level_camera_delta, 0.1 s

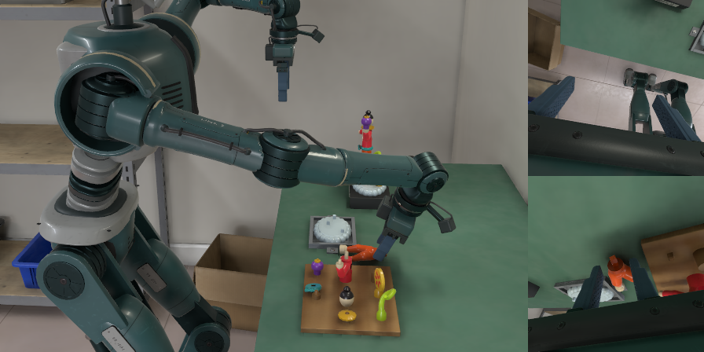R 232 669 1283, -31 90 31, -29 21 -93, 38. L 44 451 1711, 0 100 0, -8 0 -100, 110. Base. Camera 702, 0 37 93, 100 1 0

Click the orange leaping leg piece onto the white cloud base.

R497509503500500500500 L500500500 B500500500
